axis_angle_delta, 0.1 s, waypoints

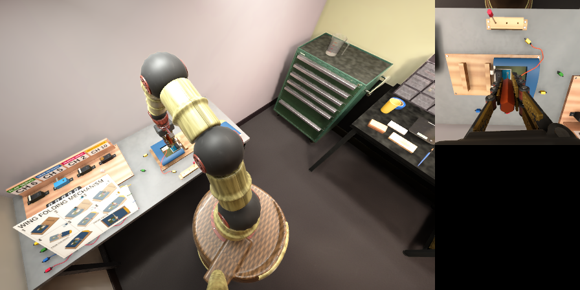R 583 -159 154, 2 -2 -100, 21 98 -1, 21. Base. Camera 19 135 1046, 31 -42 -85, -80 -59 0

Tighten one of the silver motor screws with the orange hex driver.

position: 0.2 0.5 -0.4; rotation: 0.00 0.00 -1.00 49.9; gripper: 1.2
base: 0.0 0.0 0.0
